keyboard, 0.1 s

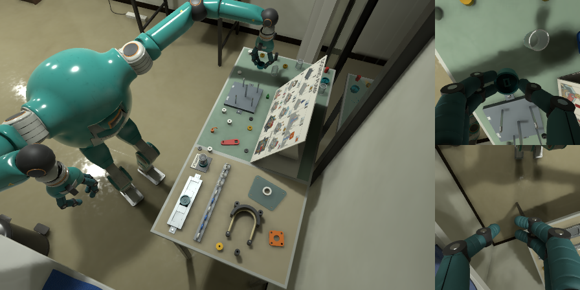R -397 742 262, 0 100 0, 65 0 76, 21, tips 0 -20 145, 12 18 146, -12 18 146. L 206 880 971, 1 100 0, 74 0 -67, 29, tips 0 24 146, 12 -23 147, -12 -22 147. Base. Camera 965, 0 86 51, 100 0 0

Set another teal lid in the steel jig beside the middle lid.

L> a11 r13 s21 x15
